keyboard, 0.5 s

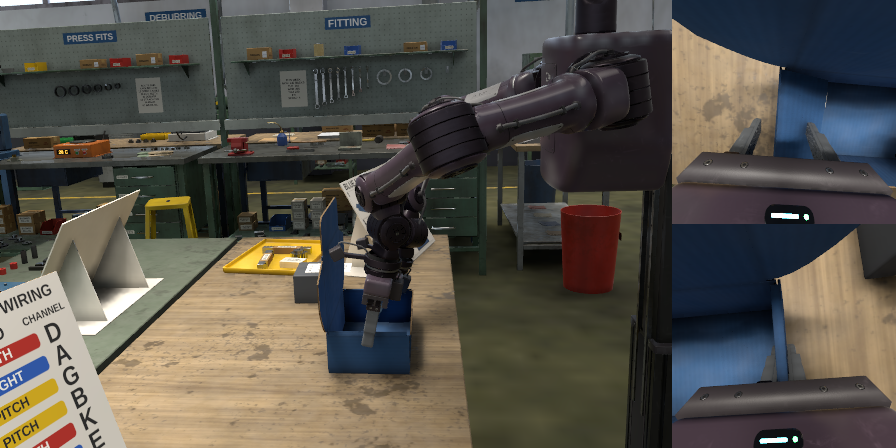R 62 554 1460, -39 92 5, 13 0 99, 9. L 40 493 1204, -20 98 2, 13 0 99, 64. Base. Camera 575, -1 23 97, 100 5 0

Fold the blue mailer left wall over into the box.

R> x7 L> a11 f32 s7 i2 j12 x40
